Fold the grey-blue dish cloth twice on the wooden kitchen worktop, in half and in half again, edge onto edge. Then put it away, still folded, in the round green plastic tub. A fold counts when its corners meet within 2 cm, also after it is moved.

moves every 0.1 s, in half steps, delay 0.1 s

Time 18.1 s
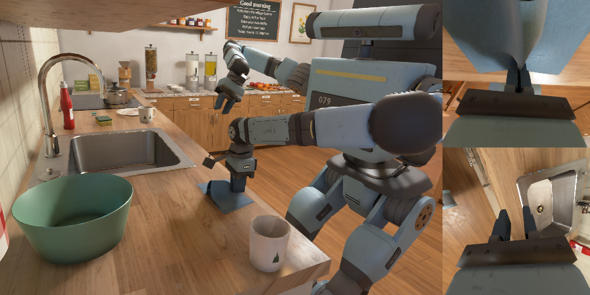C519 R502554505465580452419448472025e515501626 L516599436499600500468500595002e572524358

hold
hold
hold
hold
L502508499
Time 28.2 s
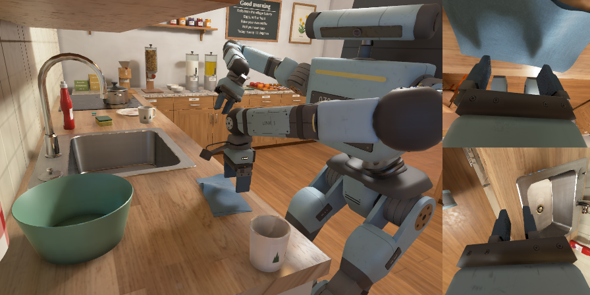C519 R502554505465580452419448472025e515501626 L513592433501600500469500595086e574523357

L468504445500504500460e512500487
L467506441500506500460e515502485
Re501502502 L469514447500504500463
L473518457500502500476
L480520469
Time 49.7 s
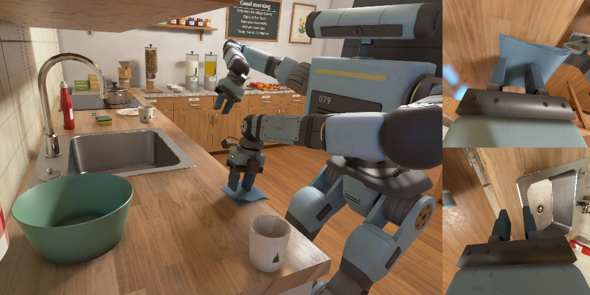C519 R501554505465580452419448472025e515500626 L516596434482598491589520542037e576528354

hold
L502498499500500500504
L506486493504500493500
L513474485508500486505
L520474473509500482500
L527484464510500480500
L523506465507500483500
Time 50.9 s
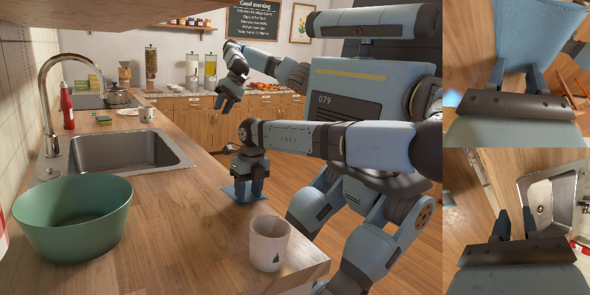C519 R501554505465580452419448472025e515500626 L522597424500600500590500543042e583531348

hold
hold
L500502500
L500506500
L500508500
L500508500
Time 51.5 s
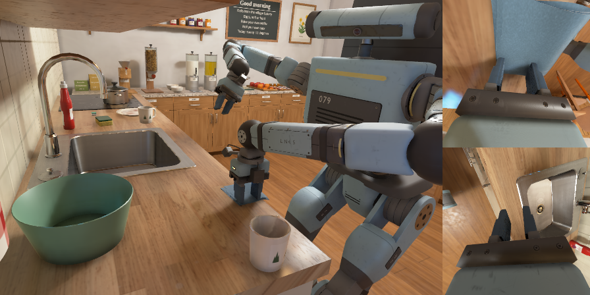C519 R501554505465580452419448472025e515500626 L522598424500600500590500543042e583532348

L500508500
hold
hold
L500490500499502502500
L501472502497502510506
L508462517489500524500
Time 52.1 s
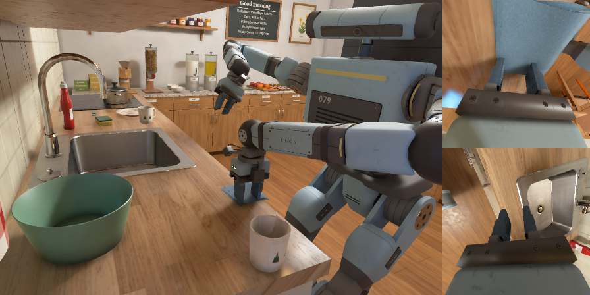C519 R501554505465580452419448472025e515500626 L522595424496600499591504542043e584530347

L516460530483500537508
L520464533480500540500
L517470528484500535500
L510482517490500520500e488480511
hold
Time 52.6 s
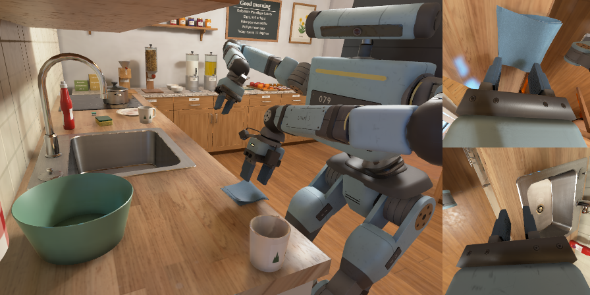C519 R502554505465580452419448472025e515500626 L526586432467593485584537539051e582523349

L500500500500500500500
hold
L502502501499500502503
L510504509491500516500
L520506518484500533504
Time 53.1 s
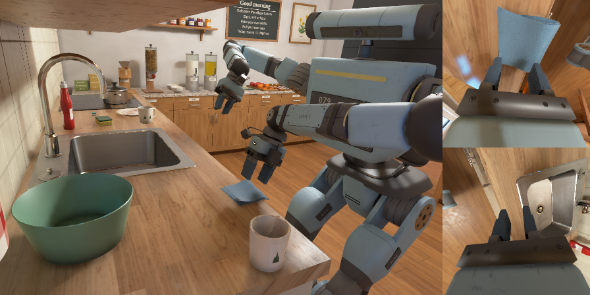C519 R502554505465580452419448472025e515501626 L526587432464592483583539539053e581523349

L526506524479500544500
L528506527477500550500
L524514524475500551500
Re498500499 L521522521475500549500e449526556
L518528518477500550500e449532560
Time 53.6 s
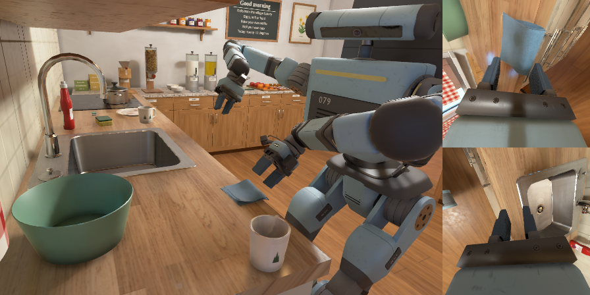C519 R501554505465580452419448472025e515501626 L534590439427559466553581525055e570528361

L511532512477500550500e453538563
L494532500476500547500e461534557
L476526491479500544492e469520549
L467520486484500533500e483516530
L467510484490500520460e498514506
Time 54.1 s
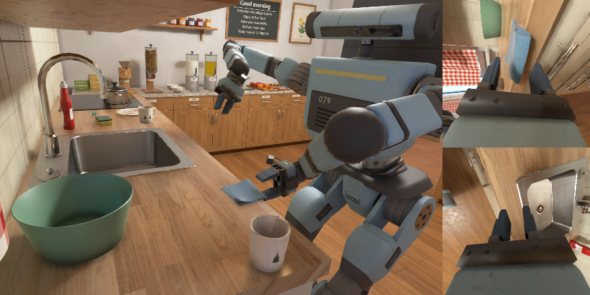C519 R501554505465580452419448472025e515501626 L531598438411516458515599507047e560535375

L480504490495500509460e504510493
L495500496499500502473
R500500500
hold
hold
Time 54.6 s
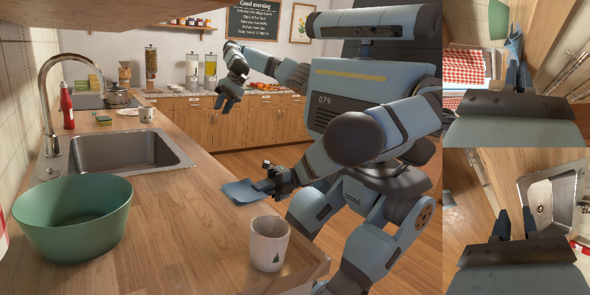C519 R501554505465580452419448472025e515501626 L528598437410511458510599505005e561537374

hold
L500482500503500490500
L496462499507500481500
L491450495512500472500
L484442491516500467500e531444451
L476434489519500464500e539436451
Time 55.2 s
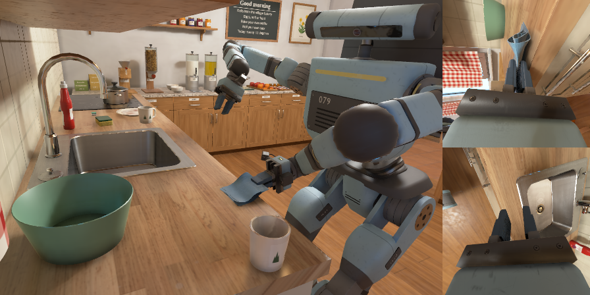C519 R501554505465580452419448472025e515501626 L527591437412525459523597510005e564531368

L469426485519502462500e546428449
L462414474513504468500e552426450
L452406465508506479500e554430455
L446404462506508487500e555438460
L445404461505508491500e551442467
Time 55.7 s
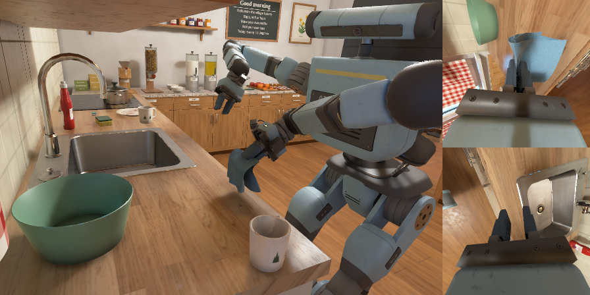C519 R502554505465580452419448472025e515501626 L516567430424556467552583521005e580508353

L441410458502508492500e545448473
L436422455502508492500e537460481
L422450444503508490500e528482483
L411478435503508490500e513502489
L405494431504508493500e504510495
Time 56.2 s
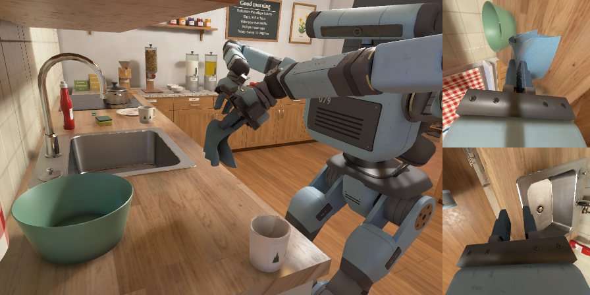C519 R502554505465580452419448472025e515501626 L500547418427563474560578520005e588500348

L405500431504508493500e494514500
L405500431502508492500e486514506
L405500431502508492500e477512514
L405502433503506490500
L405502433502506492500
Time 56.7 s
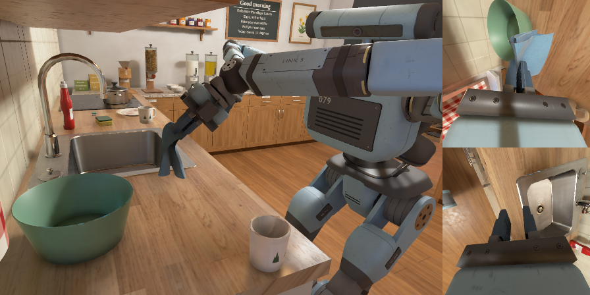C519 R502554505465580452419448472025e515501626 L471546397431570483568571517005e584504350

L400506442500506494500
L395510451499504496500e440528551
L395514466500502500500e432526564
L399518475
L413518483498500501500
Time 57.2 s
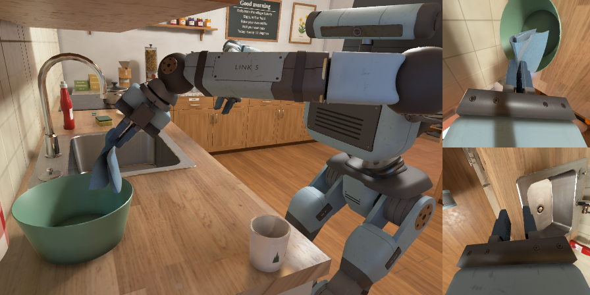C519 R501554505465580452419448472025e515501626 L445547384433573487571569515005e572510361

L431514488498500501500
L462508495
L489506501
hold
hold
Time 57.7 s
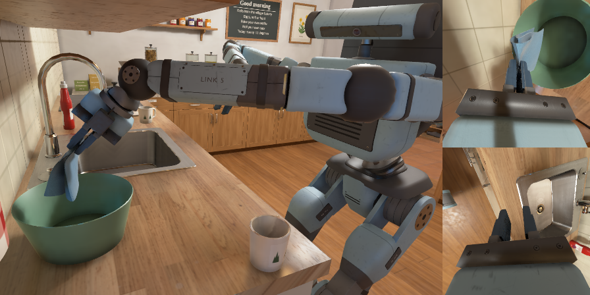C519 R501554505465580452419448472025e515501626 L430549381432572486570570515005e561516374

hold
hold
hold
L502504501
hold
